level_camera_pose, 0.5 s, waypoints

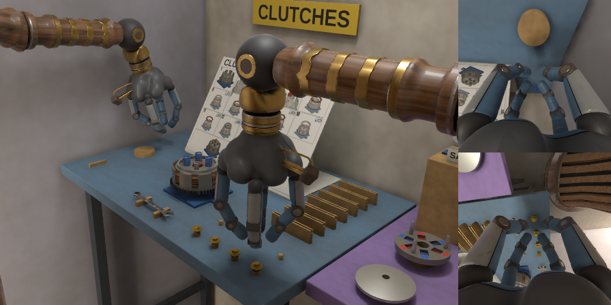R 53 399 659, 0 100 0, -99 0 16, 27, tips 0 -23 179, 23 0 178, 0 23 179, -23 0 179. L -191 410 1274, 24 94 24, -97 24 1, 27, tips 0 23 179, 24 0 179, 0 -24 179, -23 0 179. Base. Camera 1307, 0 36 93, 100 -1 0
R513600415500600500401500516027t500500500i500500500m500500500r500500500 L452603568524594524403524501027t500500500i500500500m500500500r500500500 B500500500

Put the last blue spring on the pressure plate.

Rm500500499 L476607597524594525403524501028
